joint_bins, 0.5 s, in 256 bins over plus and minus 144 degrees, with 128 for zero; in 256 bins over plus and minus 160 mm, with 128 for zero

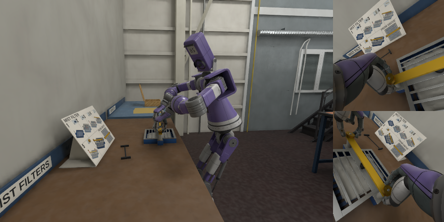R joints 91 62 -95 131 39 -55 56, 412 -135 104, 0 0 -100, 89 46 0, 34, tips 13 22 124, 24 71 125, 6 71 125, -10 41 61. L joints 83 50 -88 132 29 -91 94, 416 136 104, 0 0 -100, -98 -19 0, 34, tips 16 -22 124, 24 -72 126, 6 -72 125, -10 -40 65. Torso joints 485. Base. Camera 481 1252 465, -9 -98 -19, -100 10 0

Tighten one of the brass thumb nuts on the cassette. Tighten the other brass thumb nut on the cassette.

127 127 129 129 126 125 132 61 129 133 129 128 124 128 128 125 128 128 127 131 128 129 128 128 128 131 125 63 128 124 128 128 132 128 128 133 128 128 128 129 128 128 128 128
